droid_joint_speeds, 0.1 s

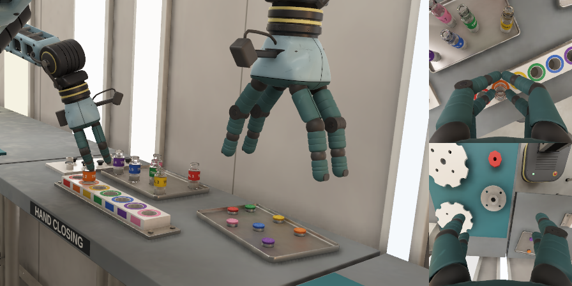R joints 50 115 -46 113 107 -90 -85, 315 -495 213, 0 0 -100, 0 100 0, 112, tips 19 -66 131, 19 66 131, -19 66 131, -19 -66 131. L joints 94 43 -106 121 -111 64 -36, 444 78 77, 30 -17 -94, -50 -87 0, 0, tips 19 9 129, 19 -6 128, -19 -15 131, -19 15 131. Torso joints 710. Base. Camera -165 -859 332, 70 69 -18, 71 -70 7

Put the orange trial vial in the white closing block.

[0.00, 0.00, 0.00, 0.00, 0.00, 0.00, 0.00, 0.00, 0.000, 0.000, 0.000, 0.000, 0.000, 0.000, 0.000, 0.000, 0.000, 0.000, 0.000, 0.000, 0.00, 0.00, 0.00, 0.00, 0.00, 0.00, 0.00, 0.82, 0.000, 0.032, 0.000, 0.000, -0.036, -0.001, 0.000, -0.041, 0.011, 0.000, 0.032, 0.001, 0.000, 0.000, 0.000, 0.00]
